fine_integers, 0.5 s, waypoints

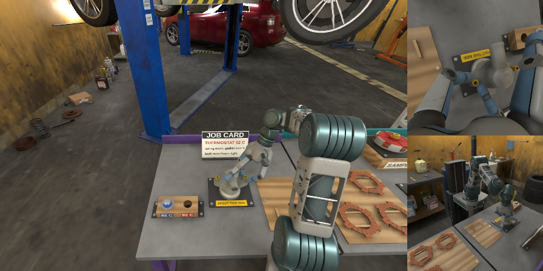R 508 -37 967, -20 33 -92, 85 52 0, 19, tips 0 -18 157, 123 0 139, 0 19 157, -123 0 139. Base. Camera 27 159 1557, 79 -3 -61, -4 -100 0
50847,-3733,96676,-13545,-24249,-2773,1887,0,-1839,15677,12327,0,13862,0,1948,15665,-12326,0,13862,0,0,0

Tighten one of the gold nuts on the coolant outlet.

50918,-3723,96353,-11493,-24994,-2443,0,0,-829,15210,11421,0,14559,0,500,14925,-11420,0,14559,-2,0,-3
